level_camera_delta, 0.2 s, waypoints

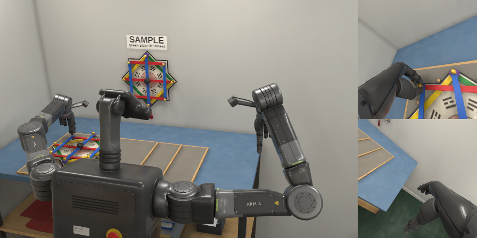R 259 575 1137, 0 100 0, 28 0 96, 96, tips 15 -12 123, 21 106 124, 4 106 125, -13 107 122, -28 104 102. L -555 794 1734, 0 100 0, 23 0 -97, 6, tips 15 -35 125, 24 -55 126, 6 -56 126, -10 -42 59, -21 -40 54. Base. Camera 853, -1 39 92, 100 3 0

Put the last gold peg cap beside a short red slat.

R500500500 L501502499500501500494t501492498i499505498m500503499r501501501l500500500 B500500500
